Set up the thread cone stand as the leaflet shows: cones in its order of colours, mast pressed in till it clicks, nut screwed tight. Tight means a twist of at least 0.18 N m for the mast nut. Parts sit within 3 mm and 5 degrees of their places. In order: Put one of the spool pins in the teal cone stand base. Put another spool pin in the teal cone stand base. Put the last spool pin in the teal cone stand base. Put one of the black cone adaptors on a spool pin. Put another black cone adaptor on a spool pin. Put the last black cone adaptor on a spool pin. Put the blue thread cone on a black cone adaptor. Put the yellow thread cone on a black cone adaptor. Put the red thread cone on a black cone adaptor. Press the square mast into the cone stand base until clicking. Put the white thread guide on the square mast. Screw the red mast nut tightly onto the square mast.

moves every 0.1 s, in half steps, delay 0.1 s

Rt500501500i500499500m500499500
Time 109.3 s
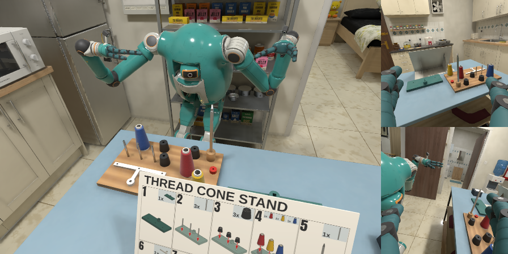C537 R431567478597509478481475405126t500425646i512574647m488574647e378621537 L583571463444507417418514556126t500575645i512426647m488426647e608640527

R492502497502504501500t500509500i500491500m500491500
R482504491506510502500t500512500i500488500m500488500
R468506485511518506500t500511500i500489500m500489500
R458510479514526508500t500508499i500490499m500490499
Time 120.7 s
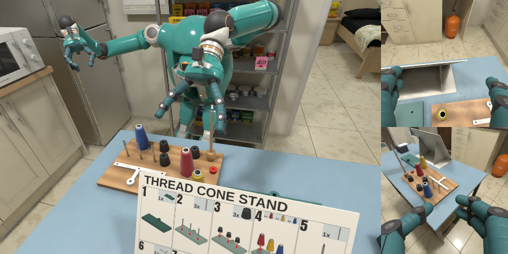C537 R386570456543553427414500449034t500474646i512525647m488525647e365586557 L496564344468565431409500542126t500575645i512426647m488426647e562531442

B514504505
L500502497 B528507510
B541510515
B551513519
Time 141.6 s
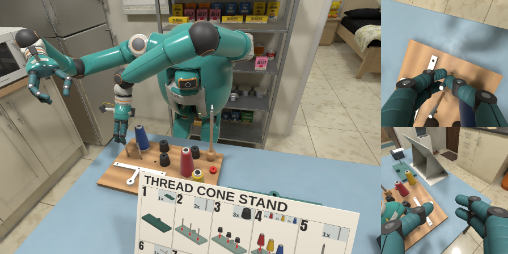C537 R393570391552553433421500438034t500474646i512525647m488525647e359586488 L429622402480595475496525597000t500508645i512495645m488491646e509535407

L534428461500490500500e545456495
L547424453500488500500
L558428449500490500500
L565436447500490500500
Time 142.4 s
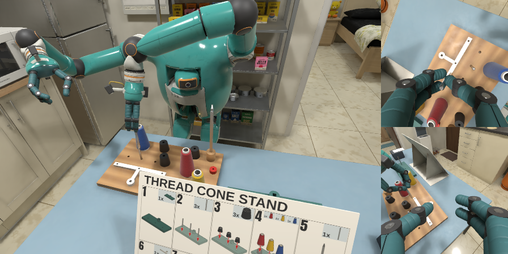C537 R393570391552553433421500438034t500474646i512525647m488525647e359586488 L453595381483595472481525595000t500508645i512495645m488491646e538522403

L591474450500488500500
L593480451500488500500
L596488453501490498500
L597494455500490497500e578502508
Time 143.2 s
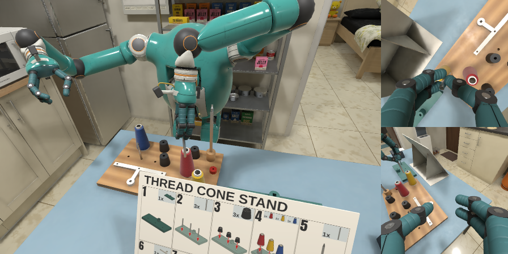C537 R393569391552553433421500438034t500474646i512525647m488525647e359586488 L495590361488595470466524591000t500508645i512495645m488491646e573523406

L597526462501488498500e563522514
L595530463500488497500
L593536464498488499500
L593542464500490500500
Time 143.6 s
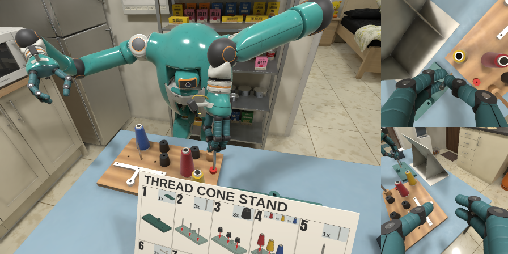C537 R393570391552553433421500438034t500474646i512525647m488525647e359586488 L516596353491595469459525588000t500508645i512495645m488491646e586529409

L588544463500490500500
L587548462500488500500e533524511
L582552461500488500500e527522508
L579556458498490499500e520524503
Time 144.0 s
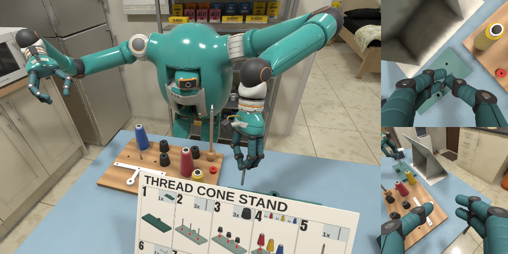C537 R393570391552553433421500438034t500474646i512525647m488525647e359586488 L533605346493595469452524585000t500508645i512495645m488491646e593534411

L575556454498490499500
L567558454500490500500
L554546461500492500500t500496499i500501500m500505499
L535532472498494499500t500497499
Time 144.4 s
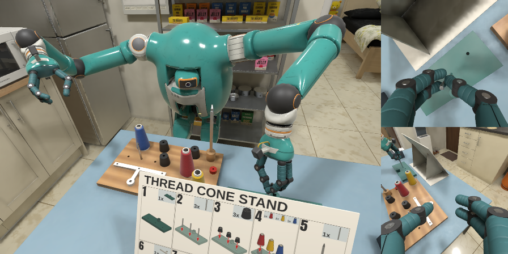C537 R393570391552553433421500439034t500474646i512525647m488525647e359586488 L551619335496595469445524580000t500508645i512495645m488491646e596541410

L517516485i500499500
Li500499500
hold
hold
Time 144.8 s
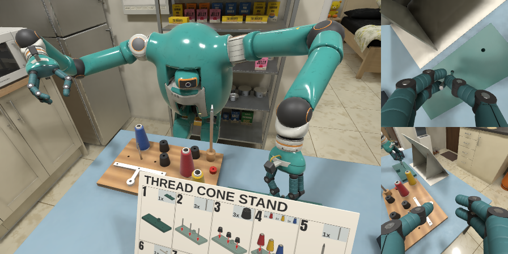C537 R393570391552553433421500438034t500474646i512525647m488525647e359586488 L554622332497595468444525579000t500508645i512495645m488491647e596542409

hold
L500500500
L498504499503500500500
L497508498
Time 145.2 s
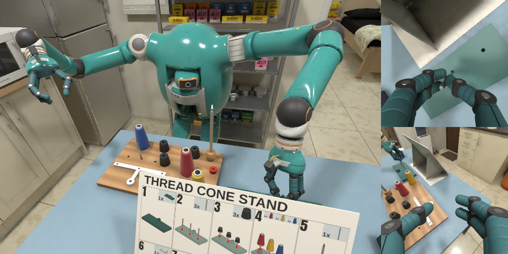C537 R393570391552553433421500438034t500474646i512525647m488525647e359586488 L554622332497595468444525579000t500508645i512495645m488491647e596542409

L497506498
L498504499
L500504500
L500506500
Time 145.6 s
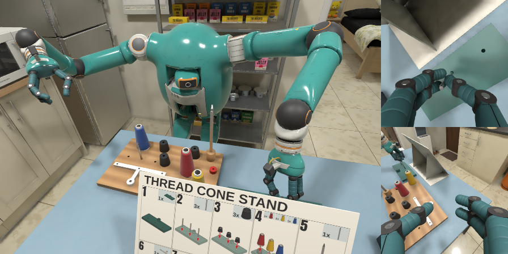C537 R393570391552553433421500438034t500474646i512525647m488525647e359586488 L554623332497595469444524579000t500508645i512495645m488491647e595542408

L500506500
L500504500
L500506500
L500508500
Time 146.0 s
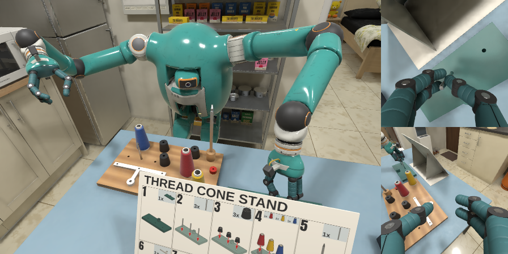C537 R393570391552553433421500438034t500474646i512525647m488525647e359586488 L554624332497595469444524579000t500508645i512495645m488491647e595543408

L500510500
L500510500
L500510500
L500508500
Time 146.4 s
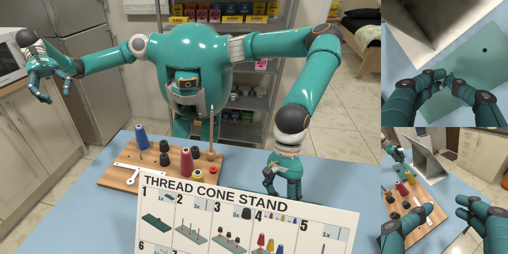C537 R393570391552553433421500438034t500474646i512525647m488525647e359586488 L554626331497595469444524579000t500508645i512495645m488491647e594544407

L500506500
hold
hold
hold
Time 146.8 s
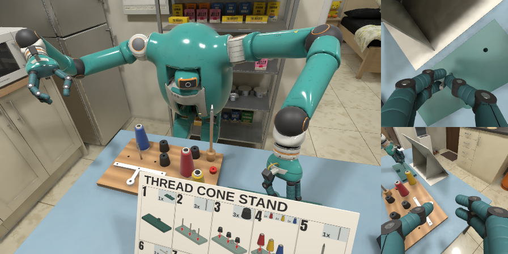C537 R393570391552553433421500438034t500474646i512525647m488525647e359586488 L554627331497595469444524579000t500508645i512495645m488491647e594544407

Lt500499499m500503499
Lt500501500m500501500
Lt500501500i500498500m500498500
Lt500502500i500497500m500497500
Lt500503500i500495500m500496500
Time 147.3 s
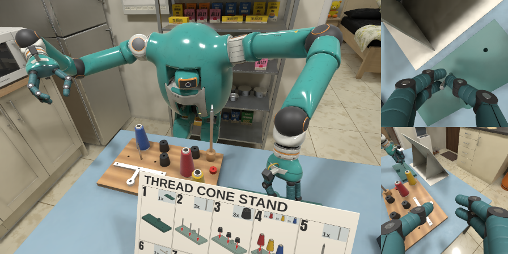C537 R393570391552553433421500438034t500474646i512525647m488525647e359586488 L554627331497595469444524579001t500510646i512495645m488490647e594544407

Lt500508500i500491501m500493500
L500500500501500498500i500491501
Lm500496499
hold
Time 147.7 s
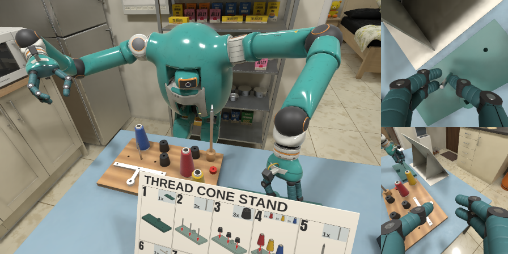C537 R393570391552553433421500438034t500474646i512525647m488525647e359586488 L554627332497595469444524579014t500516646i512487646m488484647e594544407

Lt500501500
Li500499500
hold
hold
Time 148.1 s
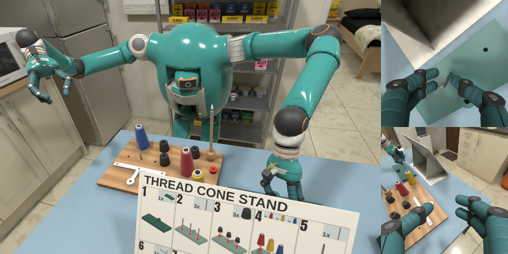C537 R393570391552553433421500438034t500474646i512525647m488525647e359586488 L554627331497595469444524579018t500518646i512483646m488482646e594544407

hold
hold
L500476500
L496454505500502500500
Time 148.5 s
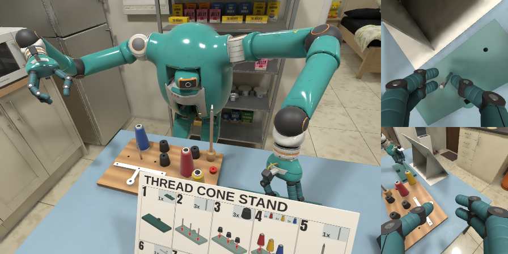C537 R393570391552553433421500438034t500474646i512525647m488525647e359586488 L554626331497595469444524579019t500518646i512483646m488482646e594543407

L474450517499510502500e503474512
L445462533500518500500
L427470544500524500500
L417476549500526500500
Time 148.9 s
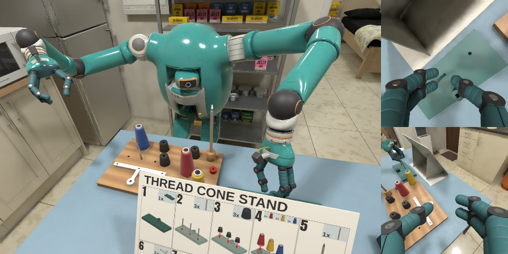C537 R393570391552553433421500438034t500474646i512525647m488525647e359586488 L546617337494595469452524584019t500518646i512483646m488482646e595539409

L412480553500528500500
L411482552502528501500
L412484553502528501500e475484490
L412484553500528500500e466478488
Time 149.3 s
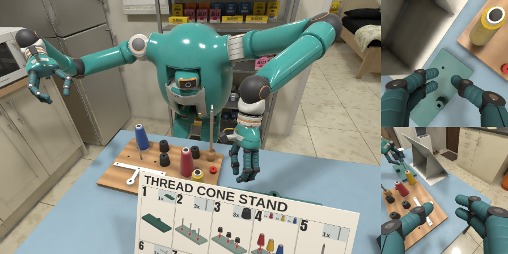C537 R393570391552553433421500438034t500474646i512525647m488525647e359586488 L524613350487595472473524593019t500518646i512483646m488482646e590536408

L412484553500528500500
L412486553502528501500
L412490553502528501500
L411490552502528501500
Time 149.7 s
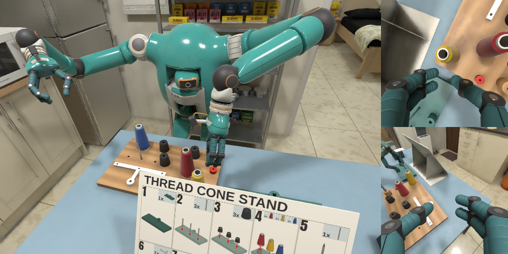C537 R393570391552553433421500438034t500474646i512525647m488525647e359586488 L508610360482595474491524597019t500518646i512483646m488482646e584533405

L411492552500528500500e444482484
L411494554500528500500
L411494554499528502500
L412500553502528501500
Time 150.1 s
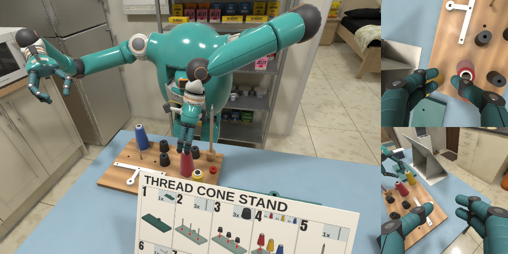C537 R393570391552553433421500438034t500474646i512525647m488525647e359586488 L488608372477595479511524596019t500518646i512483646m488482646e572530402

L411502552502528501500e433500485
L411506552502528501500e429496490
L412512553499528502500
L415516552499528502500
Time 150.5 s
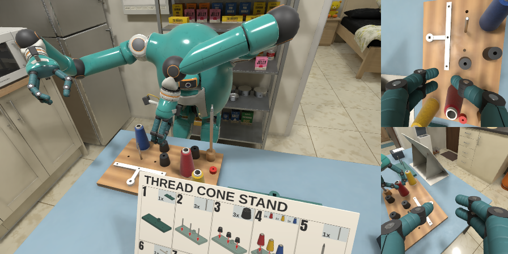C537 R393570391552553433421500438034t500474646i512525647m488525647e359586488 L468609383473595485531524592019t500518646i512483646m488482646e557530398

L419528551500528500500
L423534546500526500500
L439532538500520503500
L460526527500514503500e459514500
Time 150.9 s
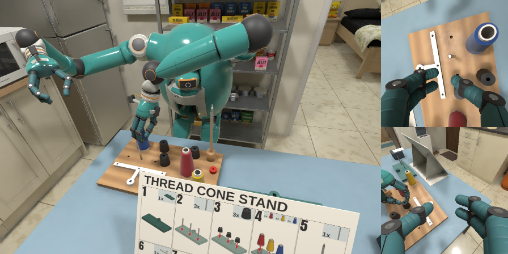C537 R393570391552553433421500439034t500474646i512525647m488525647e359586488 L450616395470595491550524583019t500518646i512483646m488482646e538535396

L480514512499508502500
hold
hold
hold
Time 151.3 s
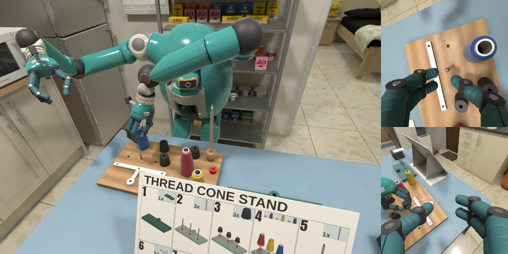C537 R393570391552553433421500438034t500474646i512525647m488525647e359586488 L447618397469595491553525581019t500518646i512483646m488482646e535535397

L489514507
L477528513
L480534509
L488532506
